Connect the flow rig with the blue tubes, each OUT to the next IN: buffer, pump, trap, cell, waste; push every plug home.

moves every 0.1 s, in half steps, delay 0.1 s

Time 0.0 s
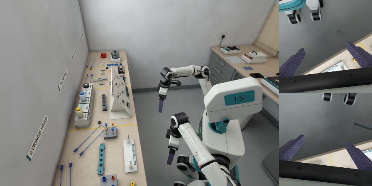C539 R542694449500600500469500405128e609642480 L546701363500600500469500405128e575648295

hold
R500496500 L500498500
R500490500e500490500 L500490500e500490500
R500478500e500476500 L500478500e500476500
R500468500e500466500 L500468500e500466500
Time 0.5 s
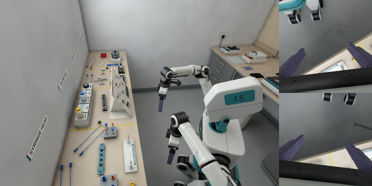C539 R542693449500600500469500405128e609641480 L546700363500600500469500405128e575647295

R500460500e500462500 L500460500e500462500
R500452500e499460498 L500452500e501458502
R500452500e499458498 L500452500e501458502
R500456500e499458498 L500454500e501458502
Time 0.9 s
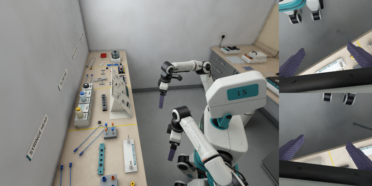C539 R542683449500600500469500405128e609633479 L546690363500600500469500405128e575639295

R500458500e500460500 L500458500e500458500
R500458500e500460500 L500460500e500460500
R500462500e500460500 L500462500e500460500
R500462500e500460500 L500460500e500460500
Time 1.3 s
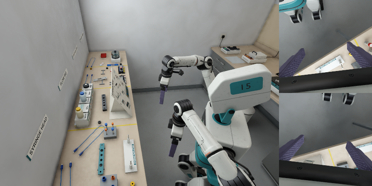C539 R542673449500600500469500405128e609624479 L546681363500600500469500405128e575630295

R500462500e500460500 L500462500e500460500
R500460500e500460500 L500462500e500460500
R500458500e500460500 L500460500e500460500
R500460500e500460500 L500460500e499460498
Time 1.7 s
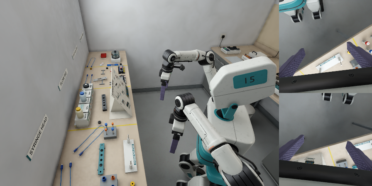C539 R542665449500600500469500405128e609615479 L546672363500600500469500405128e575621295

R500462500e500460500 L500462500e499460498
R500462500e500460500 L500462500e500460500
R500460500e500460500 L500460500e500460500
R500460500e500460500 L500458500e500460500
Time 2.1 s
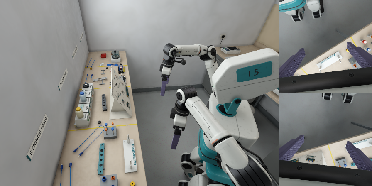C539 R542656449500600500469500405128e609606479 L546663363500600500469500405128e575612295

R500460500e500460500 L500460500e500460500
R500460500e500460500 L500460500e500460500
R500462500e500460500 L500462500e500460500
R500468500e499460503 L500468500e499462498
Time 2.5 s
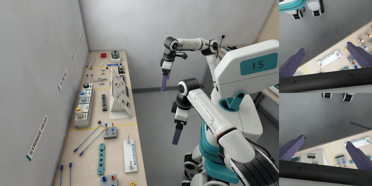C539 R542648449500600500469500405128e609597479 L546655363500600500469500405128e575603295

R500476500e500466504 L500478500e498468497
R500488500e499480503 L500488500e499482498
hold
hold
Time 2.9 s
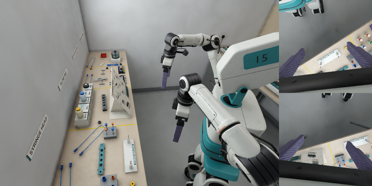C539 R542643449500600500469500405128e609590480 L546650363500600500469500405128e575596295

hold
R500498500
hold
B503500500
B510500502
B522500504
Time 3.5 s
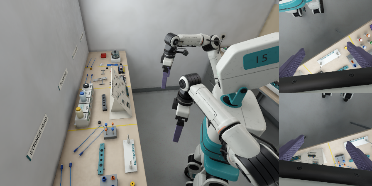C539 R542643449500600500469500405128e609590480 L546650363500600500469500405128e575596295

B533500505
B543500506
B551500508
B558501509
